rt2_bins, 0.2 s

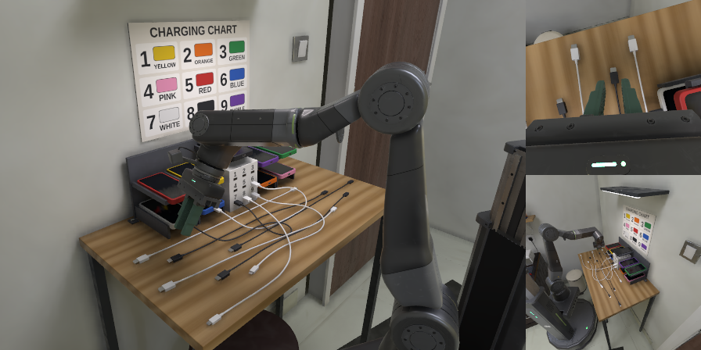R 464 -326 929, 47 16 -87, 31 -95 0, 23. Camera 550 414 1384, -31 -86 -41, -94 34 2

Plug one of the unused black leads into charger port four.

0 139 133 115 128 129 139 202
